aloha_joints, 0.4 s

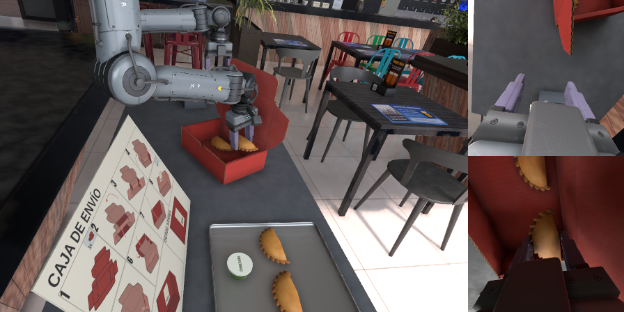R joints -6 7 -11 91 -15 -73 -68, 412 -193 96, 17 1 -99, 98 10 17, 51. L joints 11 -9 -3 89 -20 -100 -79, 488 126 217, 1 -8 -100, -97 24 -3, 74. Torso joints 671. Base. Camera -92 -827 566, 51 67 -55, 84 -53 12
[0.188, -0.150, -0.054, 1.545, -0.356, -1.741, -1.384, 0.78, -0.106, 0.124, -0.197, 1.583, -0.265, -1.275, -1.192, 0.55, 0.671, 0.000, 0.000, 0.000]

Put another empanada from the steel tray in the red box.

[0.188, -0.151, -0.052, 1.546, -0.357, -1.742, -1.385, 0.78, -0.004, 0.126, -0.299, 1.282, -0.174, -1.065, -1.200, 0.52, 0.671, 0.000, 0.000, 0.000]
